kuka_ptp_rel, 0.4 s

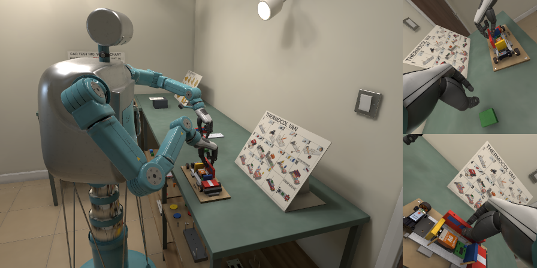R joints 38 13 -59 112 3 -88 51, 452 -3 82, 11 2 -99, 97 21 11, 0, tips 15 37 124, 16 56 126, 6 45 63. L joints 64 71 -74 113 79 -45 -5, 446 269 112, 0 0 -100, -70 72 0, 8, tips 15 -30 124, 15 -63 126, 6 -44 74. Torso joints 362. Base. Camera 346 -1025 600, 6 94 -35, 100 -5 4

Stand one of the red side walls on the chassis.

R: PTP_REL {A1 -0.85, A2 0.19, A3 -0.43, A4 -1.10, A5 -0.82, A6 1.69, A7 0.30}
R: GRIP(0.2)
L: GRIP(8.2)
